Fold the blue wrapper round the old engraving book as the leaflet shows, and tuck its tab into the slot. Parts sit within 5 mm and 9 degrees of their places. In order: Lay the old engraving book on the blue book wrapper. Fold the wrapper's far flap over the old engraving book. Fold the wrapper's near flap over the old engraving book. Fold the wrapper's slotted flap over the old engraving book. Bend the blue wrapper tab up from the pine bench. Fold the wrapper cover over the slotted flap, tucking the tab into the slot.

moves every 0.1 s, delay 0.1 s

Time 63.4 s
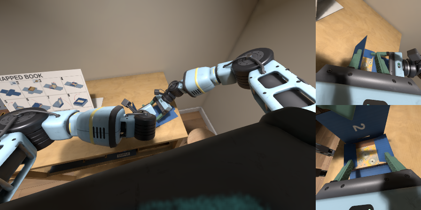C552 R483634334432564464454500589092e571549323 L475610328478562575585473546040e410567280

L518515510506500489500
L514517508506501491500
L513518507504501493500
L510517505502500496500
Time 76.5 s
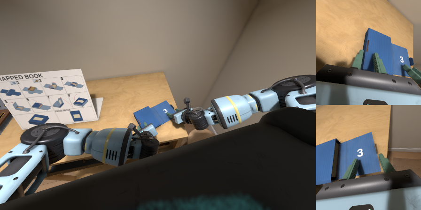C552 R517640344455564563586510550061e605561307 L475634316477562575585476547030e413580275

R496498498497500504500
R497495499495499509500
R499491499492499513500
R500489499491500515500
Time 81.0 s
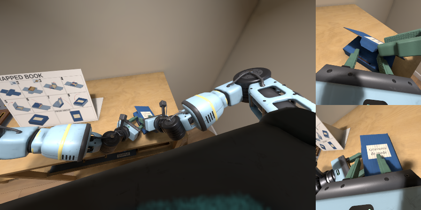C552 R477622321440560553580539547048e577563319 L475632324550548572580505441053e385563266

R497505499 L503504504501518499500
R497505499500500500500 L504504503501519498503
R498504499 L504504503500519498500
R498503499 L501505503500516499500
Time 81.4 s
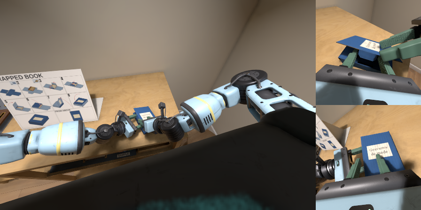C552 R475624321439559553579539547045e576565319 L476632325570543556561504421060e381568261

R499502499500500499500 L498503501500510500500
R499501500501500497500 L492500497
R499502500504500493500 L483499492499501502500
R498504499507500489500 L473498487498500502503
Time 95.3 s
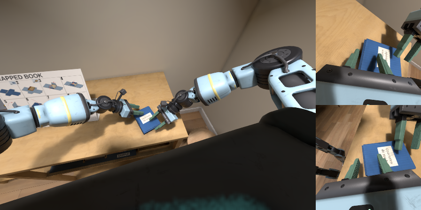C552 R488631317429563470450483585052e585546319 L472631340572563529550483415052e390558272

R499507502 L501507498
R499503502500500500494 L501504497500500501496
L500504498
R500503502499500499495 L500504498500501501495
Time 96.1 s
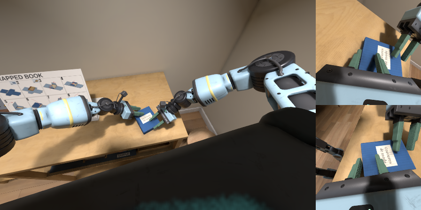C552 R487633319428563470450482584040e584550320 L473633339572563530550483415040e390560272

R501501500 L499502500
R502497498 L498499501
R502489497 L498490503
R502481497 L498481503
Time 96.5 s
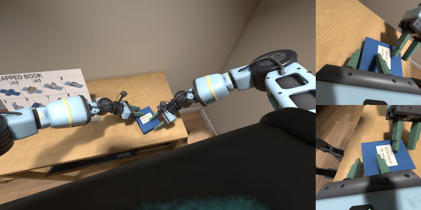C552 R487632318429563470449482584046e584549319 L473633339572563530550483415046e390559271

R502486497 L499485502500500500500
hold
hold
hold
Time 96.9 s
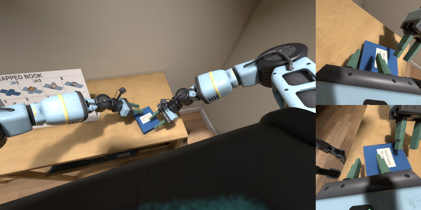C552 R488628317429564470449483584046e586544319 L472628339572563530550483415046e389555272

hold
hold
R508489505499501500540 L494491496
R518478511499503500540 L487483490501500500540
R529477517497507499540 L480483480502500502540
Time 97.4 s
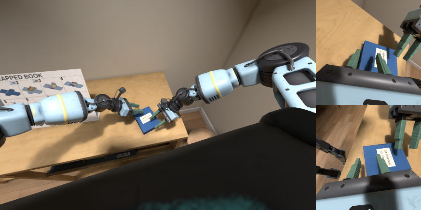C552 R489626318429563470450483585049e587543318 L472627339572563529550483415046e388554271

R536482522493510497527e535493483 L477490470503500503540
R539483525492511497500e537501480 L476492466505500503527
R539485525492512497500e536504478 L476494465505500503500
R534488521493511497500e527504482 L476494465505501503500
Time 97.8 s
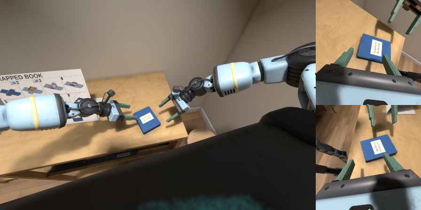C552 R502618326427564475460490591086e602539312 L463621330569564533551489415084e378544263

R526491515495508498500e519502486 L477494466505501503500
R514495509498504499500e511503492 L480496471504500502500
L486497480503500502500
L493499489
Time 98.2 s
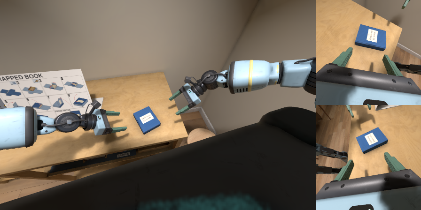C552 R516613335426564479473499596091e611541305 L452619314567564538551498414090e369536252

R499499500500500500500 L498499497
R500500500
hold
hold
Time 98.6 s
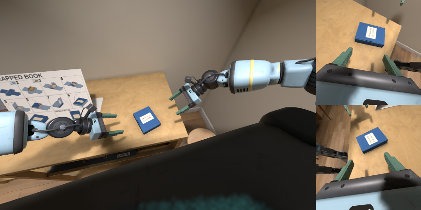C552 R516612335426564480473500596091e611540305 L450618310566564539551500414090e368534249

hold
hold
hold
hold
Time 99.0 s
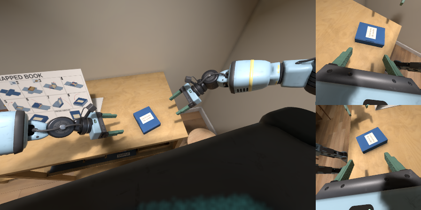C552 R516612335426564480473500596091e611540305 L450618310566564539551500414090e368534250

hold
hold
hold
hold
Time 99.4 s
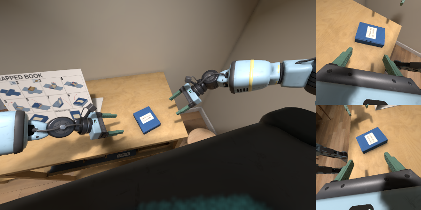C552 R516612335426564480473500596091e611540305 L450618310566564539551500414090e368534250

done
